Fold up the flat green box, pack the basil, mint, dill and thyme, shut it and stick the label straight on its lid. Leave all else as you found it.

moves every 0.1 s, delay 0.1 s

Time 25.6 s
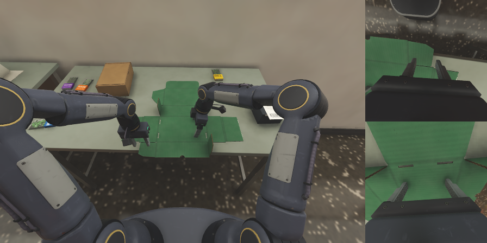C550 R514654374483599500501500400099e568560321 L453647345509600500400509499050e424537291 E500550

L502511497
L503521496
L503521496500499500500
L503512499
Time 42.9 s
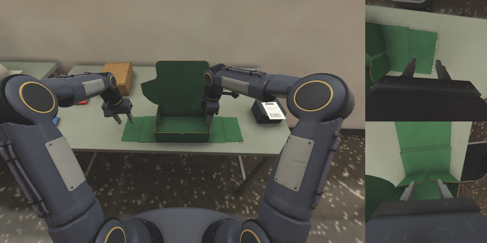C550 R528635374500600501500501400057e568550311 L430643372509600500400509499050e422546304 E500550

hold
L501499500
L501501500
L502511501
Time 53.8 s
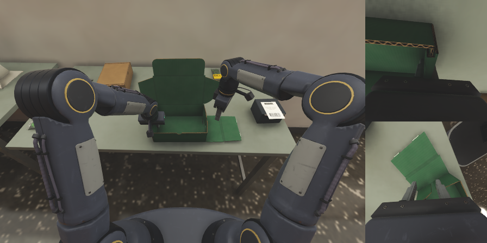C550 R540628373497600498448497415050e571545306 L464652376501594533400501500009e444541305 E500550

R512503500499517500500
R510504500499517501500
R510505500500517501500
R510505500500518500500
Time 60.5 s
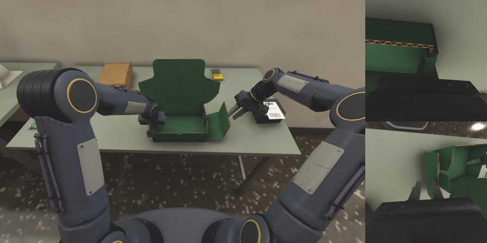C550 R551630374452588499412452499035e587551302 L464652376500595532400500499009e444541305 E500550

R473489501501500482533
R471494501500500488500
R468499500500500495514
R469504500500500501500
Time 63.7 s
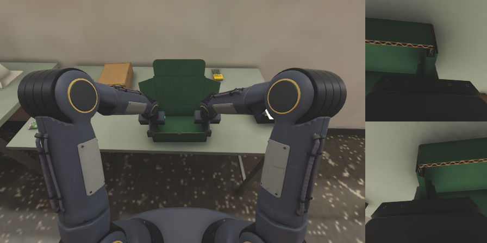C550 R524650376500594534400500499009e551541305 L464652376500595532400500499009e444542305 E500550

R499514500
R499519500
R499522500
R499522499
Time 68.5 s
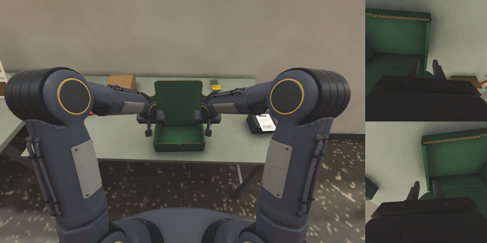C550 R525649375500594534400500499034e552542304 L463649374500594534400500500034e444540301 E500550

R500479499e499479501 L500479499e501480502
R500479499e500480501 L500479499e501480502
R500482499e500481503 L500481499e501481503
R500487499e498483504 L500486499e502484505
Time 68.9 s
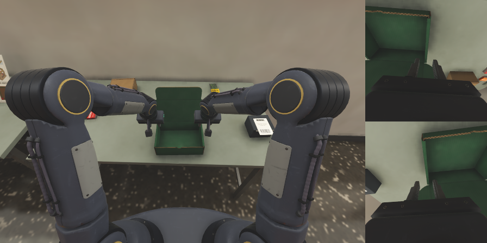C550 R525649375500594534400500499034e552541304 L463649374500594534400500500034e444539301 E500550

R500494499 Le502492504
hold
hold
R500497499
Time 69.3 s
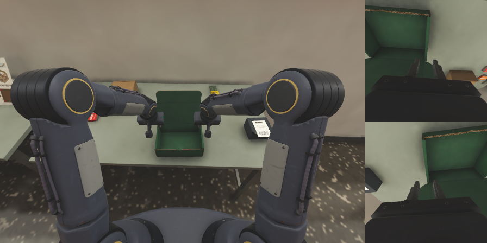C550 R525651375500594534400500499034e551541305 L463651374500594534400500500034e444540302 E500550

hold
R502499499 L498499498
R514500496501500500500 L483499495498507501500
R529500493 L464500491497514503500
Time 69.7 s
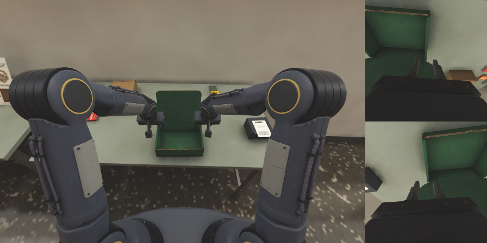C550 R525651375500594534400500499034e551541304 L463651374500594534400500501034e444540302 E500550

R536500491502499500500 L453500488496518503500
R538500491 L452501487495519503500
R539501491501499500500 L451501488495519503500
R539501492501499500500 L450501489496519504540
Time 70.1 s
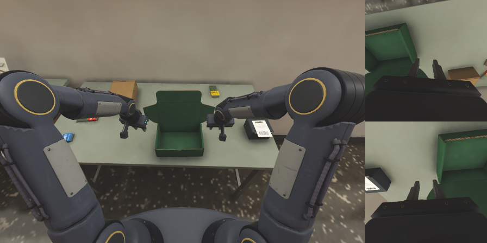C550 R540651372499593536400500498034e559539301 L444651369504596527404496527034e428541299 E500550

R538500492502499500500 L452501490496519504540
R538500492502499500500 L453501492495519503540
R538501495 L454500494495519503540
R538501501501499500540 L453500496496519504540
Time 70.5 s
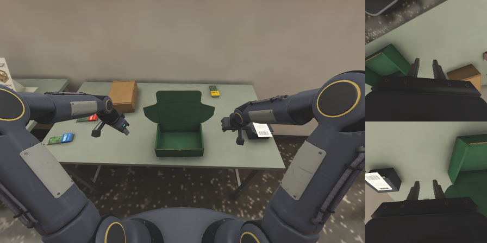C550 R554652369499593538400500497034e569539297 L426652366505598520413495549034e414544295 E500550

R534500511502499500540 L453500497496519504531
R530501520502499500540 L452500497496519503500
R522501528502499500540 L451501497495519503500
R517501533502499500527 L451501497495519504500
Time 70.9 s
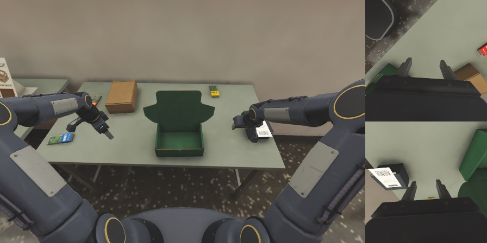C550 R568652374498592540400500495051e579542296 L406652365505599513430495571074e405548294 E500550

R513501535 L452500498496519504500
R514500536501499500500 L451500497496519504500
R513500535502499500500 L452501497496519504500
R513500534502499500500 L453500496496519504500
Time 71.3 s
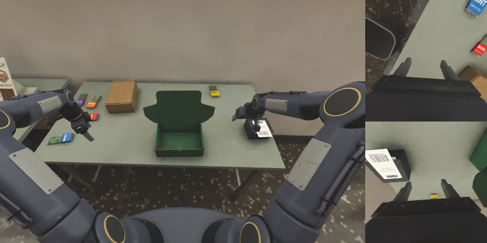C550 R576653390497591541400500493078e583550303 L383653363502600504455498589078e399555294 E500550

R508500522 L469500497497512502500
R504499507 L489499499
hold
hold
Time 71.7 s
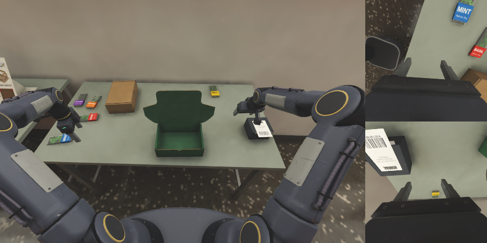C550 R579653398497591542400500493078e585555308 L372653363500600500468500595078e395560296 E500550

hold
hold
hold
L501499499
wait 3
B506501500
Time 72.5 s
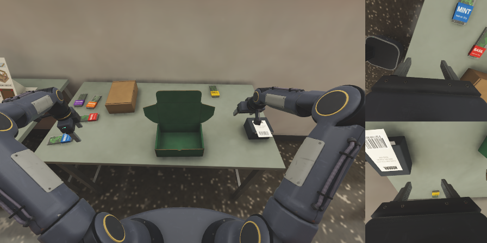C550 R578653398497591542400500493078e585555308 L372653363500600500468500595078e395560296 E500550

B517504500
B530507500
B541509500
B550511500
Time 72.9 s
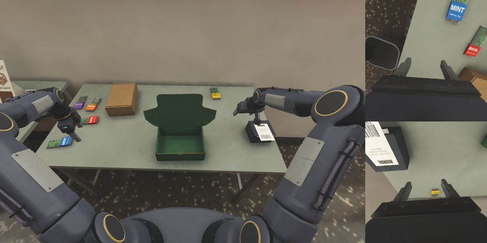C550 R578653399497590543400500493078e585556310 L372653364500600500468500595078e394560297 E500550

B557513500
B562514500
B562514500
B560514500
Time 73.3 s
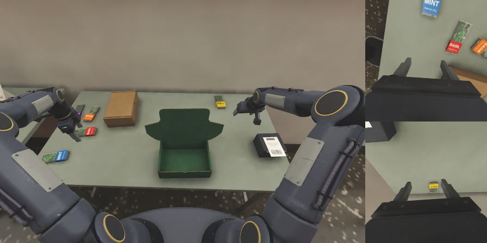C550 R579653398497591542400500493078e586556305 L372653363500600500468500595078e396560293 E500550

B555513500
B547511501
B535508501
B524505500
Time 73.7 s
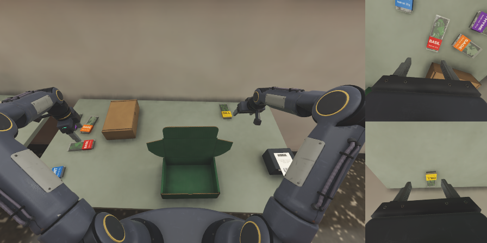C550 R579653397497591542400500493078e586555305 L373653362500600500468500595078e396560293 E500550

hold
hold
hold
hold
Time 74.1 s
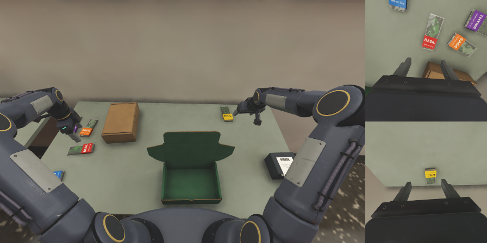C550 R579653397497591542400500493078e585555307 L372653362500600500468500595078e395559295 E500550

hold
hold
hold
hold
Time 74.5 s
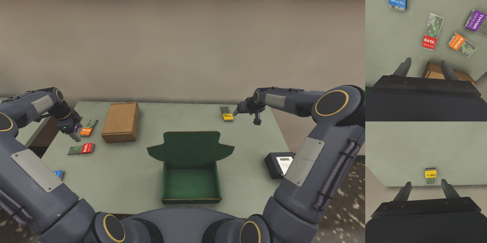C550 R579653398497591542400500493078e585555308 L372653363500600500468500595078e395560296 E500550

R496506516 L491515499500503500500
R492513533 L482531499500506500500
R489520541 L475541500500508500500
R490521538 L475538499501509500500
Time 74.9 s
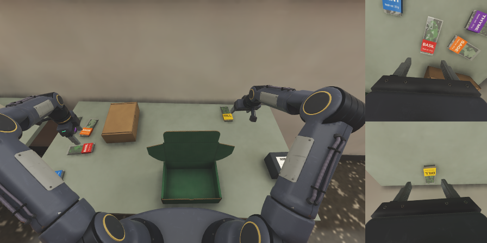C550 R576657407497591542400500493078e584560314 L368661363500600499473501596078e393564298 E500550

R491525533 L474536498501510500500
R493529529501501500500 L476533498500509500500
R494533526 L485521499
R495533524
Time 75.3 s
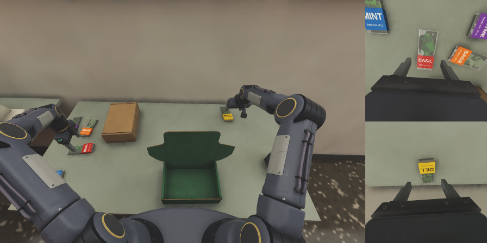C550 R573669421497591542400500493078e579576325 L357676363501600499486501599078e387577301 E500550

R497521514 L501498499501500501500
hold
hold
L500499499
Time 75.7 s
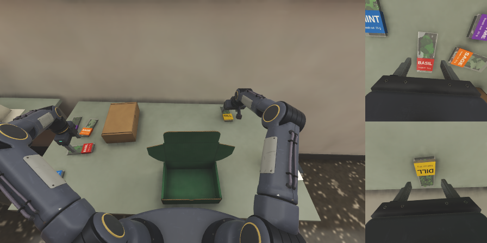C550 R571676426497590542400500494078e576587331 L357677362500600500486500599078e386579301 E500550

hold
hold
R501499499
R501498499
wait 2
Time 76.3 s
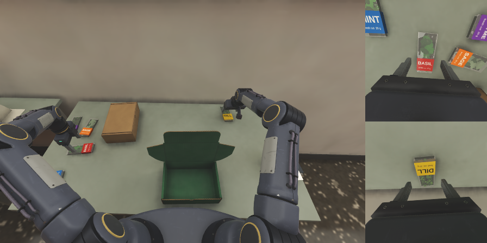C550 R571676426497590543400500494078e576587331 L357677363500600500486500599078e386579301 E500550

hold
R500512505 L501511499500501500500
R500524512499500500500 L501522498
R500530514 L501528498
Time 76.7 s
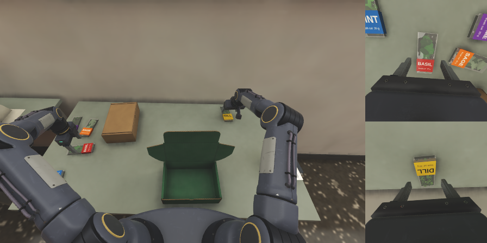C550 R571679428497591542400500494078e575589332 L357680363500600500487500599078e386580302 E500550

R500524512500500500478 L501523499500500500478
R500517506 L501517499
R500510503 L500509499
R501504500 L500503499
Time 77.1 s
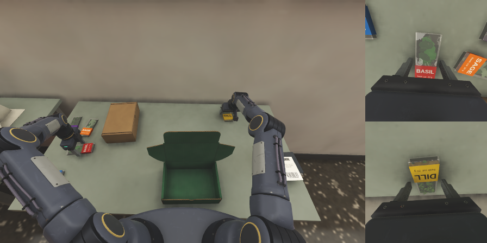C550 R571688432497591542400500494078e571604335 L357689362500600500487500599064e385586303 E500550

R501501499
hold
hold
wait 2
R500480494 L502478498
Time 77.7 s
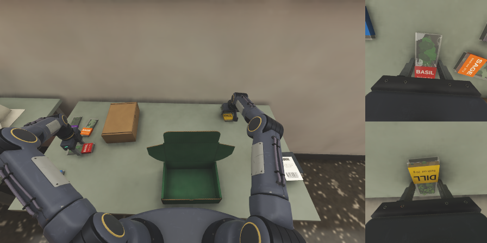C550 R571689433497591542400500494057e570606335 L357690362500600500487500599058e385587304 E500550

R501462489 L504456497500499500500
R504452482500500500500 L509447495501493501500
R506458476499501501500 L515456491500487500500
R508461471498501501500 L520462489500483500500
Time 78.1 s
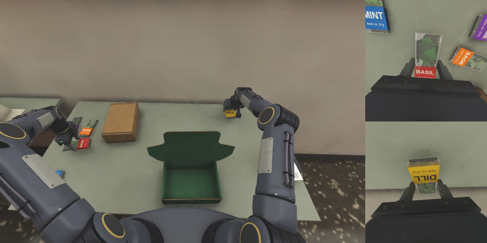C550 R572675427497591542400500494057e574592332 L359674361500600500481500598058e387577300 E500550

R509465467497501500500 L523467488500481500500
R511471463 L529472486500480500500
R511477459497500500500 L533478485500480500500
R511486456497501500500 L533486487500480499500
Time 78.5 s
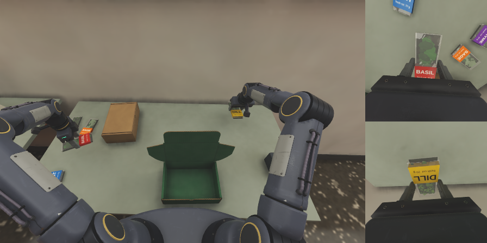C550 R576662414498592539400500495057e580572323 L370661356500600500454499589058e393561295 E500550

R510492455497501500500 L531492489500480499500
R509496454497501500500e512477475 L532496489499480500500
R510498453497501500500 L536498487499480500500
R509499452497501500500 L539498487500480500500
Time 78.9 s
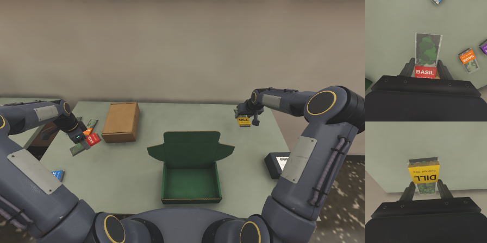C550 R580658395499593535400500497057e584558312 L383658352500600500430500572058e399552292 E500550

R509499452497501500500 L539498487500480500500
R509499453497500500500 L539499487500480500500
R510499452497500500500 L540499486500480499500
R510498452497501500500 L540498486500480499500
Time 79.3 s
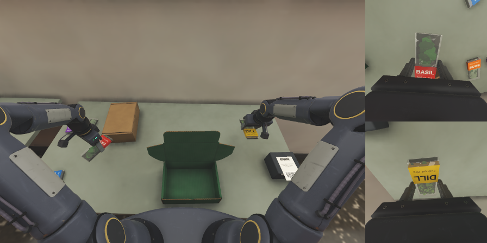C550 R584658375499595532400500497057e587550301 L400658347500600500413500549058e406546290 E500550

R509498453497501500500 L538498487500480500500
R509499453497501500500 L539499487500480500500
R509499452497501500500 L539499487500479500500
R509499452 L538499487500479500500
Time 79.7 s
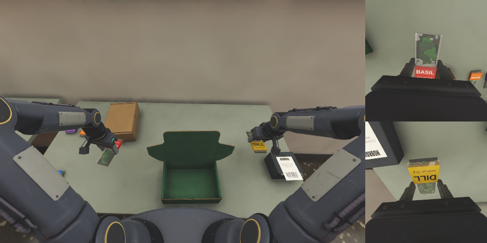C550 R588658355500596528400500499057e588543289 L416658342500600500402500521058e414541289 E500550

R508499456498501500500 L536499488500481499500
R505499472 L523499491499488499500
R502499490 L508499496
hold
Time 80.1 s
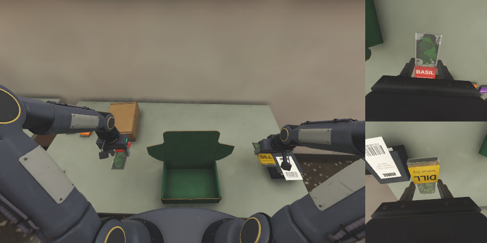C550 R590658341500596526400500500057e588538279 L428658338500600500400500499058e420538290 E500550

R499499500499500500500
hold
R500499499
hold
hold
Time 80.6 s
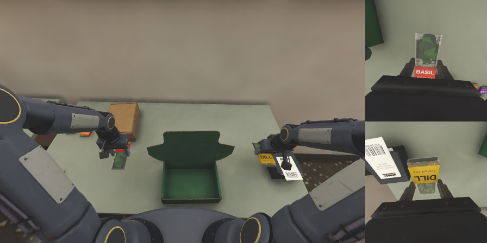C550 R591658341500597525400500500057e588538279 L428658338500600500400500499058e420538290 E500550

hold
L499500499
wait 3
B497502500
B489509500
L499499498501500500500 B477519500
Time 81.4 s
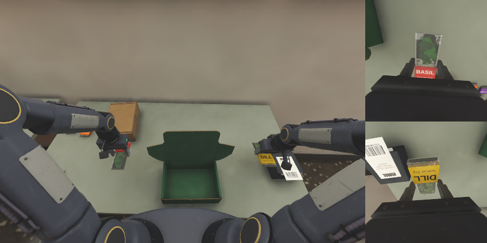C550 R591658341500597525400500500057e588538279 L428658338500600500400500499058e420538289 E500550

B466528499
L497499497 B458535499
B454538499
B455538500
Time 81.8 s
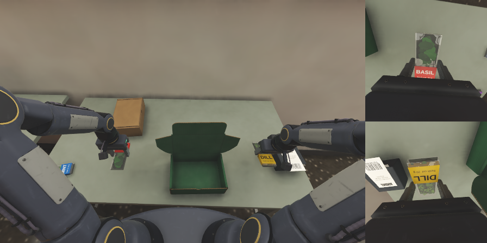C550 R590658341500597525400500500057e586538275 L427658337500600500400500499058e417538286 E500550

B460534500
B466528499
B476520499
B489510500
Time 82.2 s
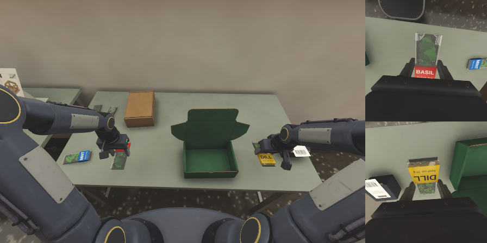C550 R591657342500597525400500500057e588538278 L428658338500600500400500499058e419538289 E500550

hold
hold
hold
hold
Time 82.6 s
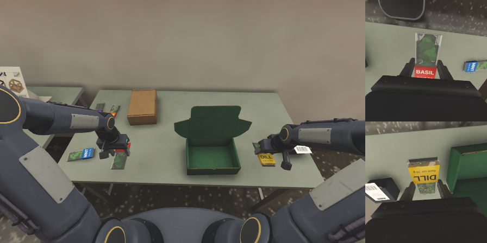C550 R591658341500597525400500500057e588538279 L428658338500600500400500500058e420538289 E500550

hold
hold
hold
R480503505501499500500
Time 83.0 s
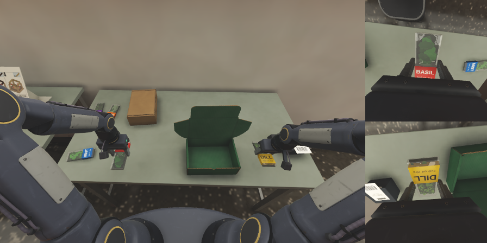C550 R591658341500597525400500500057e589538279 L428658338500600500400500499058e420538289 E500550

R460507510502498500500
R455506509505498500500
R462503504507499500500
R465502501508500500500
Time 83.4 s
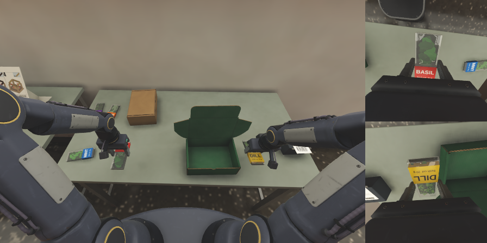C550 R578660344499596529400500498057e583538285 L428658338500600500400500499058e420538289 E500550

R463503501508500500500
R464502503507500501500
R463502504506500501500
R460504507504500500500
